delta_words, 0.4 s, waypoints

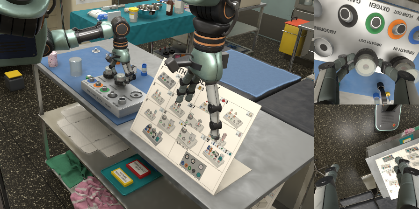R 110 372 605, 0 100 0, -34 0 94, 126, tips 0 -75 146, 12 74 147, -12 74 147. L -121 656 1314, 1 100 -1, -77 1 64, 47, tips 0 32 145, 12 -33 147, -12 -31 147. Base. Camera 736, 3 51 86, 100 -6 0

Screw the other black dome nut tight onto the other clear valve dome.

R near 1 tipaway 0 L right 1 near 2 cw 55 close 15t500483495i500514497m500513497 B500500500
